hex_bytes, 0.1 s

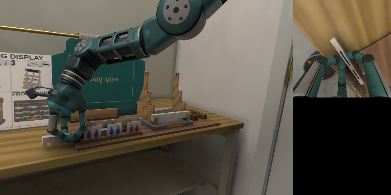R -211 225 501, -9 99 15, 47 -9 88, 4, tips 0 -4 149, 17 10 151, -6 4 145. Base. Camera 254, 1 19 98, 100 -6 0

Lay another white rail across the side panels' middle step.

8068037DD800800800D0A800800800800800800800800800800800800
